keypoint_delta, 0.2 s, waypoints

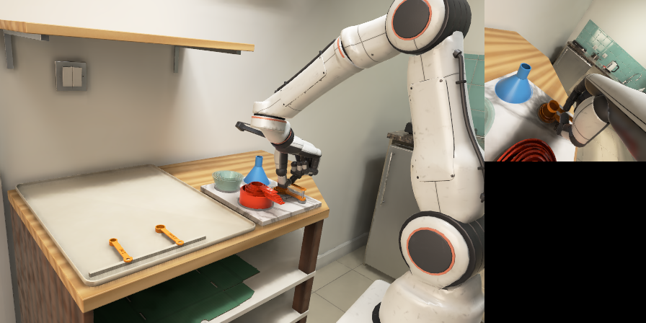R 186 392 1061, 12 98 14, 66 -19 73, 0, tips 25 52 154, 26 78 156, 9 63 95, -14 59 84, -30 58 76. Base. Camera 1328, 3 30 95, 100 -9 0

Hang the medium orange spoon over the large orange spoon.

R500509500500499499500499499t500502499i500498499m500500500r500500500l500500500 B500500500
